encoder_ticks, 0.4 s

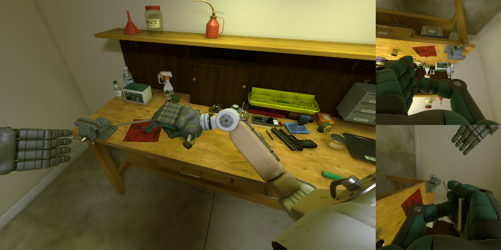R joints 8 31 118 70 -58 -33, 556 -157 289, 62 71 -33, 19 27 94, 0, tips 0 26 151, 43 33 184, 14 33 184, -14 33 184, -43 33 184. L joints 27 34 109 55 -82 -99, 631 221 310, 61 -45 -65, 58 81 -2, 18, tips 0 -30 145, 43 -73 184, 14 -73 184, -14 -73 184, -43 -73 184. Torso joints 687. Camera 94 -40 694, 67 -36 -65, -46 -89 0
2137,2398,3392,2846,1391,1677,0,0,26,151,43,33,184,14,33,184,-14,33,184,-43,33,184,2360,2440,3290,2669,1117,924,18,0,-30,145,43,-73,184,14,-73,184,-14,-73,184,-43,-73,184,687

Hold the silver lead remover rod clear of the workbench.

2315,2262,3242,2840,1189,1581,0,0,36,139,43,28,183,14,26,183,-14,28,183,-43,28,183,2322,2397,3402,2535,1152,680,18,0,-30,145,43,-73,184,14,-73,184,-14,-73,184,-43,-73,184,687
